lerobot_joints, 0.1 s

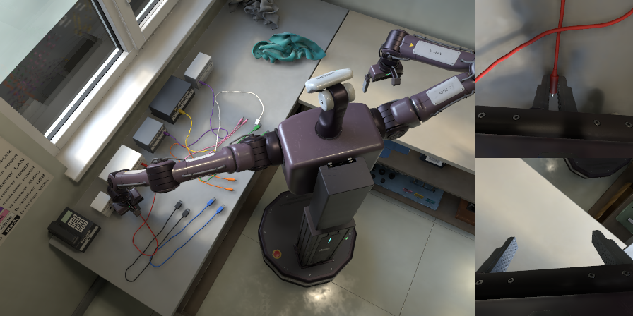R joints 3 120 4 135 -72 26 139, 329 -335 234, 0 0 -100, 0 100 0, 110. L joints 31 103 -90 65 -38 32 95, 143 749 14, 0 0 -100, -45 90 0, 11. Torso joints 707. Base. Camera -473 310 1561, 43 -2 -90, -21 -97 -8
{"right_j1.pos": 2.5, "right_j2.pos": 120.1, "right_j3.pos": 4.1, "right_j4.pos": 134.6, "right_j5.pos": -72.2, "right_j6.pos": 25.6, "right_j7.pos": 139.1, "right_grip.pos": 100, "left_j1.pos": 31.3, "left_j2.pos": 103.2, "left_j3.pos": -89.8, "left_j4.pos": 65.5, "left_j5.pos": -37.7, "left_j6.pos": 31.6, "left_j7.pos": 94.5, "left_grip.pos": 10, "t1.pos": 707.2, "forward.pos": 0.0, "left.pos": 0.0, "turn_left.pos": 0.0}

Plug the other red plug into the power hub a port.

{"right_j1.pos": 2.7, "right_j2.pos": 120.0, "right_j3.pos": 3.9, "right_j4.pos": 134.6, "right_j5.pos": -72.3, "right_j6.pos": 25.6, "right_j7.pos": 138.9, "right_grip.pos": 100, "left_j1.pos": 31.2, "left_j2.pos": 106.7, "left_j3.pos": -86.6, "left_j4.pos": 68.7, "left_j5.pos": -41.1, "left_j6.pos": 30.7, "left_j7.pos": 93.9, "left_grip.pos": 0, "t1.pos": 707.2, "forward.pos": 0.1, "left.pos": 0.1, "turn_left.pos": 0.0}
